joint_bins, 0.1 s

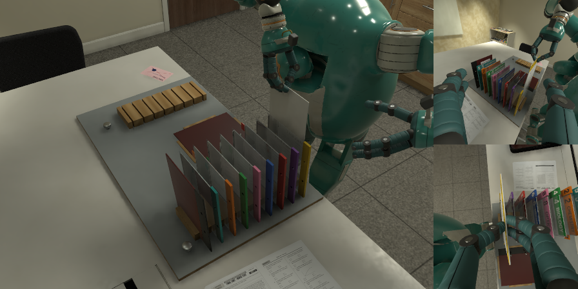R joints 119 47 -68 127 101 -64 120, 291 76 357, 10 45 -89, 98 -18 2, 0, tips 0 -7 144, 12 6 146, -12 6 146. L joints 113 136 -108 120 -7 60 -172, 328 334 403, 40 -87 -27, -89 -44 9, 126, tips 0 75 145, 12 -74 147, -12 -74 147. Torso joints 468. Base. Camera 992 633 947, -48 -57 -67, -76 65 0

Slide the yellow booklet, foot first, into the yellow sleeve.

123 125 122 133 115 132 135 0 128 128 128 128 128 128 128 128 128 128 128 128 128 128 128 128 255 128 128 128 128 128 128 128 128 128 128 128 128 128
